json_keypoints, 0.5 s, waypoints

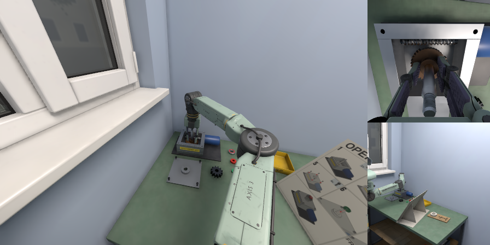R 827 160 69, 0 0 -100, 9 -100 0, 33. Base. Camera 242 27 535, 82 26 -51, 30 -95 0
{"arm": {"points": [826.8, 160.6, 188.5, 824.3, 187.0, 68.5, 829.0, 133.8, 68.6]}, "base": [0.0, 0.0, 0.000]}

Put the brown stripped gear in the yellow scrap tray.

{"arm": {"points": [827.6, 151.3, 311.3, 826.6, 161.2, 191.2, 828.4, 140.9, 191.3]}}
